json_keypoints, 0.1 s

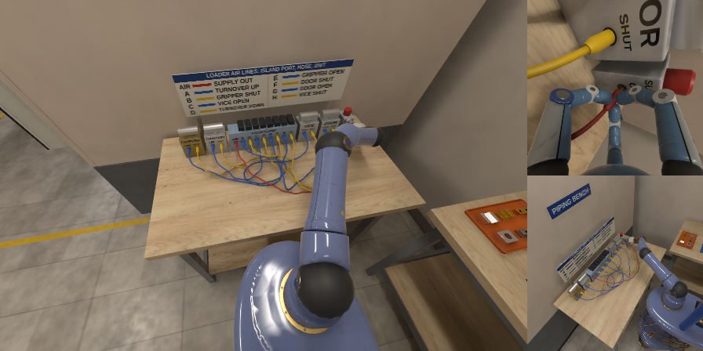R 706 -447 60, 82 -18 -54, 29 -68 67, 10, tips 0 -14 132, 9 5 132, -13 7 132. Base. Head -12 52. Camera 13 135 709, 60 -13 -79, -21 -98 0
{"arm": {"points": [607.7, -425.7, 125.5, 701.8, -437.4, 50.4, 710.4, -457.5, 70.2], "thumb": [0.0, -13.6, 131.7], "index": [9.0, 4.6, 131.8], "middle": [-13.1, 6.5, 132.1]}, "base": [0.0, 0.0, 0.000], "head": [-0.209, 0.907]}

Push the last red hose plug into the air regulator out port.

{"arm": {"points": [598.8, -431.6, 109.5, 706.2, -440.4, 55.7, 710.4, -453.7, 70.0], "thumb": [-1.0, -2.6, 123.7], "index": [7.0, 3.6, 131.8], "middle": [1.9, -7.5, 116.1]}, "base": [0.1, 0.0, 0.000]}
